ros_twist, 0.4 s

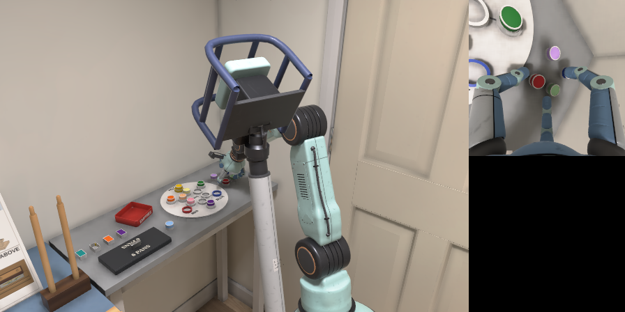R 574 -12 50, 61 -1 -79, 38 -87 31, 65, tips 0 -41 147, 35 20 147, -35 20 147. Base. Camera -656 670 787, 78 -46 -42, -51 -86 0

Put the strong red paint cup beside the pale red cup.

twist: {linear: {x: 0.016, y: 0.000, z: -0.042}, angular: {x: 0.00, y: 0.00, z: 0.00}}
gripper: {position: 0.037}
thumb: {thumb_x: 0.000, thumb_y: 0.039, thumb_z: 0.001}
index: {index_x: -0.033, index_y: -0.018, index_z: 0.000}
middle: {middle_x: 0.032, middle_y: -0.020, middle_z: 0.000}
cmd_vel: {linear: {x: 0.000, y: 0.000}, angular: {z: 0.000}}
